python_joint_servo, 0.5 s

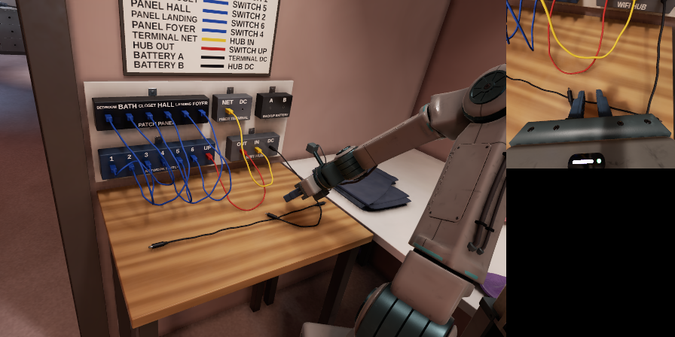R joints 132 32 54 123 34 13 -85, 197 -492 68, 54 -38 -75, -57 -82 0, 21. Torso joints 404. Base. Camera 303 333 555, 2 -89 -45, -99 -8 11
arm.servo_j([2.306, 0.552, 0.943, 2.143, 0.596, 0.227, -1.492])
arm.gripper.move(0.021)
torso.move(0.404)
base.move(0.000, 0.000, 0.000)

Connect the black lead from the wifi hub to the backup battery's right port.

arm.servo_j([2.377, 0.741, 1.077, 2.232, 0.546, 0.118, -1.649])
